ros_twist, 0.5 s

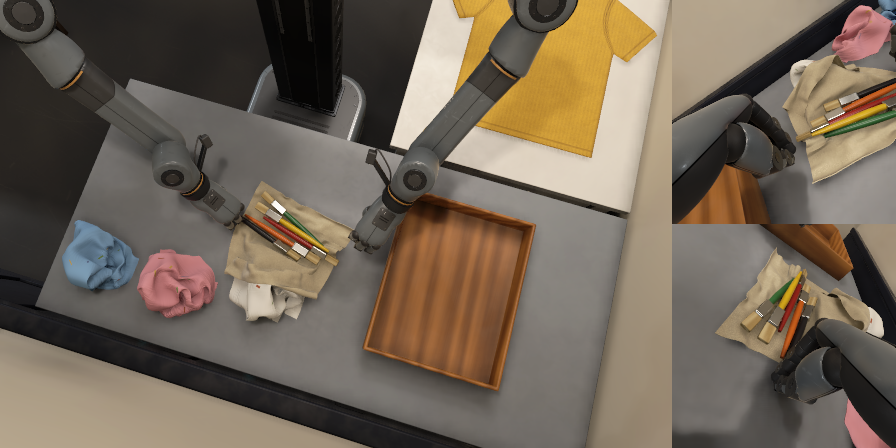R 485 29 19, -3 -9 -100, 34 94 -9, 0, tips 15 41 123, 24 49 124, 6 50 124, -13 52 121. L 461 334 91, 6 -20 -98, -98 18 -9, 0, tips 17 -43 123, 24 -54 125, 6 -51 124, -13 -52 121. Base. Camera 670 349 1165, -19 -6 -98, -30 95 0

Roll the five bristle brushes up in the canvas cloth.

right_twist: {linear: {x: 0.000, y: 0.000, z: 0.000}, angular: {x: 0.00, y: 0.00, z: 0.00}}
right_gripper: {position: 0.000}
right_thumb: {thumb_x: 0.001, thumb_y: 0.000, thumb_z: -0.001}
right_index: {index_x: 0.001, index_y: 0.000, index_z: 0.000}
right_middle: {middle_x: 0.000, middle_y: 0.000, middle_z: 0.000}
right_ring: {ring_x: 0.000, ring_y: 0.000, ring_z: 0.000}
left_twist: {linear: {x: 0.101, y: 0.028, z: -0.052}, angular: {x: 0.06, y: 0.16, z: -0.01}}
left_gripper: {position: 0.000}
left_thumb: {thumb_x: -0.001, thumb_y: 0.014, thumb_z: 0.005}
left_index: {index_x: 0.000, index_y: -0.007, index_z: 0.002}
left_middle: {middle_x: 0.000, middle_y: -0.003, middle_z: 0.003}
left_ring: {ring_x: 0.000, ring_y: 0.000, ring_z: 0.000}
cmd_vel: {linear: {x: 0.000, y: 0.000}, angular: {z: 0.000}}
